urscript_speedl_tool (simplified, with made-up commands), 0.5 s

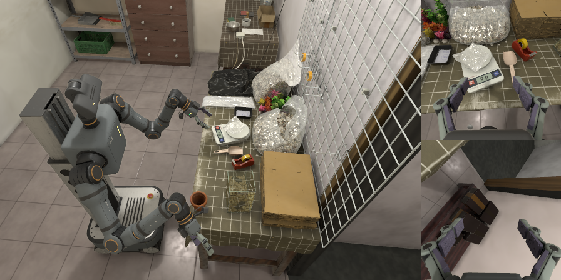R -25 1061 360, 48 72 -50, 48 -69 -54, 106. L -11 982 1019, 76 65 -10, -13 0 -99, 90. Camera 1132, 0 75 67, 100 0 0

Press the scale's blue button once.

halt
